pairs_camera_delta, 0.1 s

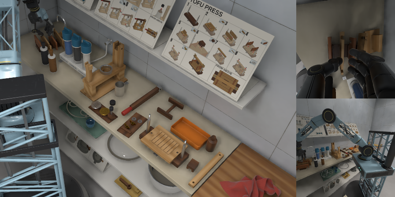R -658 -424 2211, 8 60 79, 85 -46 26, 16, tips 0 -21 176, 30 19 178, 0 19 178, -30 18 178. Camera 1422, 9 -71 -70

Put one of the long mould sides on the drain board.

position x=+0 y=+7 z=+6 rotation rx=-1.2 ry=-1.1 rz=+0.6 grip=-1 thumb thumb_x=+0 thumb_y=-1 thumb_z=+0 index index_x=+0 index_y=+0 index_z=+0 middle middle_x=+0 middle_y=+0 middle_z=+0 ring ring_x=+0 ring_y=+1 ring_z=+0
